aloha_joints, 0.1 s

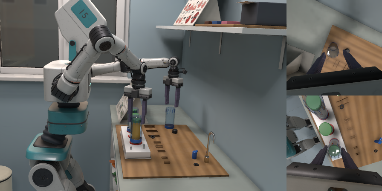R joints 148 25 -141 115 -44 60 171, 385 -154 168, 0 0 -100, 89 -46 0, 57. L joints 99 17 -91 41 -85 98 -123, 629 213 165, 0 0 -100, 55 -83 0, 73. Torso joints 326. Base. Camera 252 -1618 619, 11 97 -22, 99 -10 5
[1.736, 0.302, -1.592, 0.708, -1.490, 1.705, -2.145, 0.57, 2.582, 0.431, -2.465, 2.012, -0.776, 1.043, 2.976, 0.44, 0.326, 0.000, 0.000, 0.000]

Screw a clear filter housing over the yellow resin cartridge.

[1.736, 0.296, -1.592, 0.698, -1.490, 1.706, -2.150, 0.57, 2.633, 0.354, -2.555, 2.000, -0.664, 0.981, 3.009, 0.53, 0.326, 0.000, 0.000, 0.000]
